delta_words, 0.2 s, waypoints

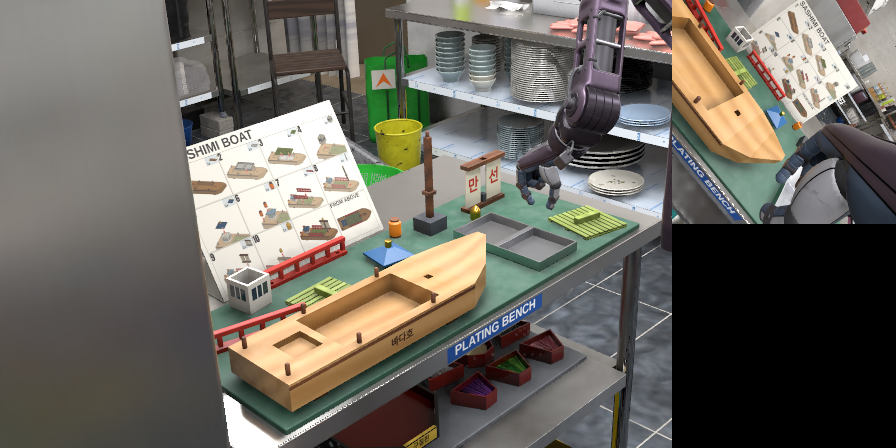R 288 616 1377, 12 98 13, -73 0 68, 12, tips 13 22 104, 14 56 105, 5 36 62, -8 33 55, -18 33 50. Base. Camera 1673, -3 42 91, 100 7 0

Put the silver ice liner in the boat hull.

R right 1 down 27 away 53 tipaway 3 cw 1 tipright 3 open 5t499497501i499504501m500501501r500500500l500500500
